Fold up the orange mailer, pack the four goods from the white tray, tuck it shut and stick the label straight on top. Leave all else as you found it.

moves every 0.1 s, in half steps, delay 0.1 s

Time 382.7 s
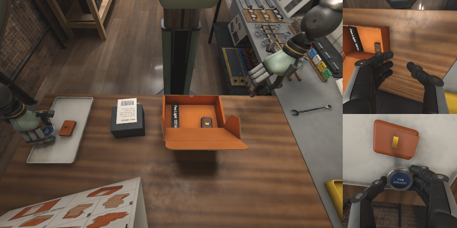C559 R378646317500600500523500403054t500464645i523529647m500536647r477529647e390541384 L578608341474596487597526497029t500524645i523477646m500477646r477477647e651522398

Ri500498500r500494500
Ri500500499r500494500
Ri500501500r500497500
Rt500506499i500497499m500498500r500498499
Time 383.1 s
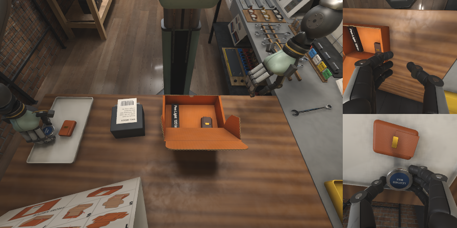C559 R378646317500600500523500403055t500463645i523528647m500535647r477523647e390541384 L578608341474596487597526497029t500524645i523477646m500477646r477477647e651522398

Rt500511498i500494499m500495499r500496498
Rt500515497i500492499m500493499r500494498
Rr500493498
Ri500492498m500493499r500492498
hold
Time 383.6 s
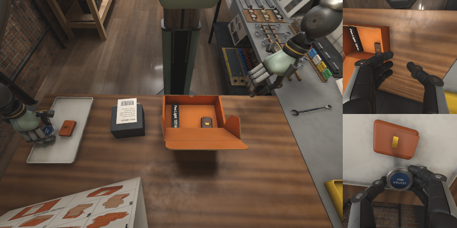C559 R378646317500600500523500403051t500465645i523526647m500534646r477523647e390541384 L578608341474596487597526497029t500524645i523477646m500477646r477477647e651522398

hold
R501476502
R501454502
R503434501
R507420506500498500500
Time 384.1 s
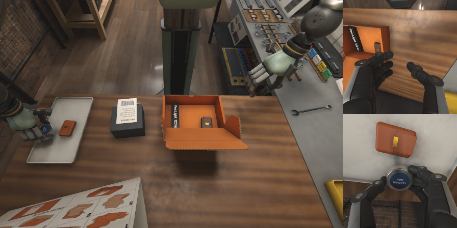C559 R378642317500600499523499403050t500465645i523526646m500533646r477523647e389539385 L578608341474596487597526497029t500524645i523477646m500477646r477477647e651522398

R531404510500490500500
R560400517503478501500
R592416524503468501500e493458519
R615446531500460500500e499458512
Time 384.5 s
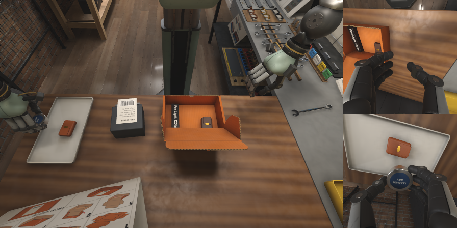C559 R385623319500600499531499405050t500465645i523526646m500533646r477523647e386531390 L578608341474596487597526497029t500524645i523477646m500477646r477477647e651522398

R629466534500456500500
R635478536502454499500
R635488536502452499500e518478477
R632494535502452499500e528468465
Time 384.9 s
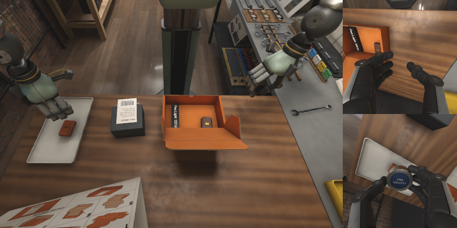C559 R411614326499600499560500420050t500465645i523526646m500533646r477523647e386525392 L578608341474596487597526497029t500524645i523477646m500477646r477477647e651522398

R635496536502454499500e537472455
R635498536502454499500e542480448
R636500535502454499500e550484440
R633500532500458500500e561484435
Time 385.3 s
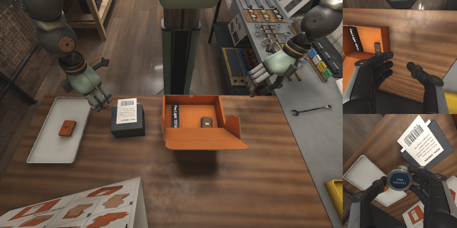C559 R440613333499600500584501446050t500465645i523526646m500533646r477523647e393519384 L578608341474596487597526497029t500524645i523477646m500477646r477477647e651522398

R632500530499460498500e572482435
R634500530501460497500e584480434
R633500528502462499500
R634500525500466500500
